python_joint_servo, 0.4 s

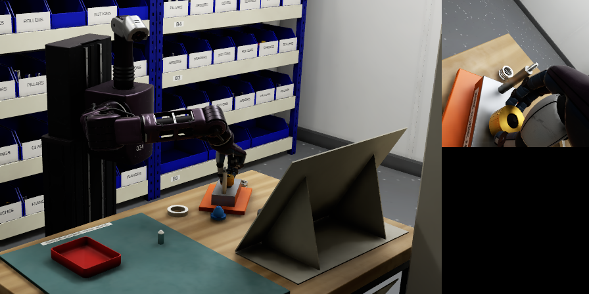R joints 114 58 -104 96 129 -68 -48, 473 -178 73, 1 0 -100, 16 99 0, 28, tips 13 18 104, 20 58 105, 6 60 106, -9 36 47, -18 35 42. Torso joints 503. Base. Camera 1175 -1876 759, -37 87 -31, 91 40 4
arm.servo_j([1.984, 1.010, -1.817, 1.675, 2.256, -1.190, -0.834])
arm.gripper.move(0.028)
arm.move_thumb(0.013, 0.018, 0.104)
arm.move_index(0.020, 0.058, 0.105)
arm.move_middle(0.006, 0.060, 0.106)
arm.move_ring(-0.009, 0.036, 0.047)
arm.move_little(-0.018, 0.035, 0.042)
torso.move(0.503)
base.move(0.000, 0.000, 0.000)

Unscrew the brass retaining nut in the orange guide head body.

arm.servo_j([2.007, 1.026, -1.833, 1.721, 2.202, -1.128, -0.701])
arm.gripper.move(0.034)
arm.move_thumb(0.014, 0.014, 0.105)
arm.move_index(0.020, 0.062, 0.105)
arm.move_middle(0.006, 0.063, 0.106)
